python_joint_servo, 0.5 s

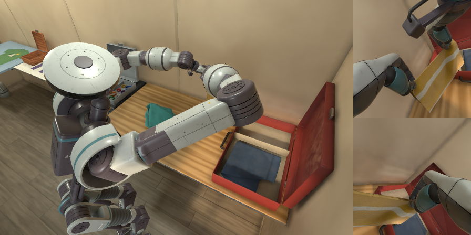R joints 145 26 -121 102 60 -83 101, 832 -117 296, 16 -24 -96, 87 -42 25, 0, tips 20 52 151, 25 70 154, 5 68 153. L joints 116 47 -83 105 59 -53 42, 830 91 297, 24 -11 -97, -87 42 -26, 0, tips 25 -52 151, 25 -73 155, 6 -63 152. Torso joints 437. Base. Camera 59 -686 1006, 39 63 -67, 83 -56 -4
right.servo_j([2.534, 0.460, -2.115, 1.772, 1.052, -1.451, 1.768])
right.gripper.move(0.000)
right.move_thumb(0.020, 0.052, 0.151)
right.move_index(0.025, 0.070, 0.154)
right.move_middle(0.005, 0.068, 0.153)
left.servo_j([2.025, 0.823, -1.449, 1.839, 1.025, -0.931, 0.733])
left.gripper.move(0.000)
left.move_thumb(0.025, -0.052, 0.151)
left.move_index(0.025, -0.073, 0.155)
left.move_middle(0.006, -0.063, 0.152)
torso.move(0.437)
base.move(0.000, 0.000, 0.000)

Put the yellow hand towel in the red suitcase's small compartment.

right.servo_j([2.526, 0.515, -2.124, 1.761, 1.007, -1.382, 1.694])
right.move_thumb(0.026, 0.082, 0.137)
right.move_index(0.029, 0.047, 0.144)
right.move_middle(0.006, 0.058, 0.148)
left.servo_j([2.016, 0.760, -1.442, 1.826, 0.951, -0.986, 0.831])
left.move_thumb(0.026, -0.081, 0.137)
left.move_index(0.029, -0.045, 0.143)
left.move_middle(0.007, -0.058, 0.148)
